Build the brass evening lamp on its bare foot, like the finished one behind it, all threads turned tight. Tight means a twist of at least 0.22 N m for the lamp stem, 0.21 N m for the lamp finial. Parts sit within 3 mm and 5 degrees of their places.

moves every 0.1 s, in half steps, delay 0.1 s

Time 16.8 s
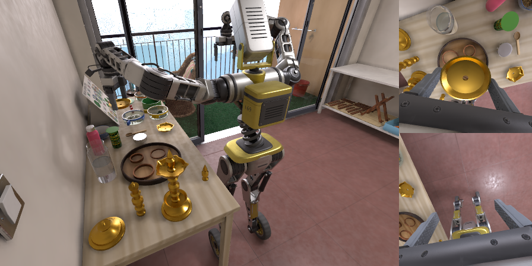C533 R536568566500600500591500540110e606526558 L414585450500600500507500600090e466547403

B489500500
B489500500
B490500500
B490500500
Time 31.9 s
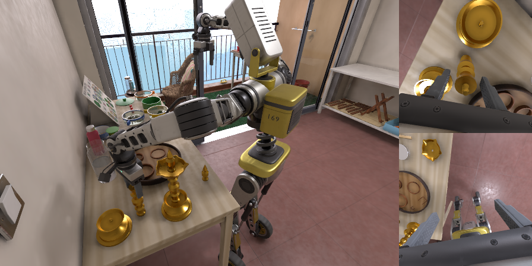C533 R504568527500600500565500576110e572526550 L440639377500600500425500567059e499551352

L500518500
hold
hold
hold
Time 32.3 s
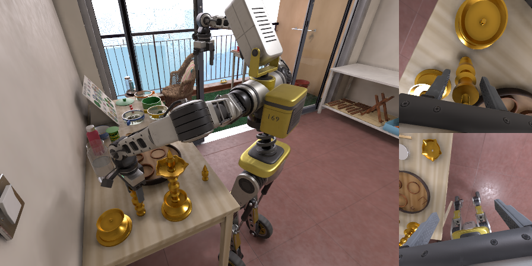C533 R504568527500600500565500576110e572526550 L440644377500600500425500567059e497552353

L500500500500500500460
L500500500500500500460
L500500500500500500460
L500500500500500500490
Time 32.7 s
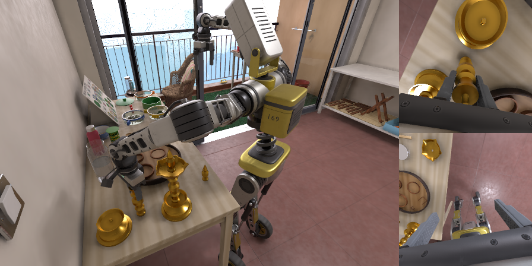C533 R504568527500600500565500576110e572526550 L440644377500600500425500567036e497552353

L500500500500500500490
L500500500500500500490
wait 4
L500486498
L500472498500498500500
L496450497500486502500
L491432494500474502500
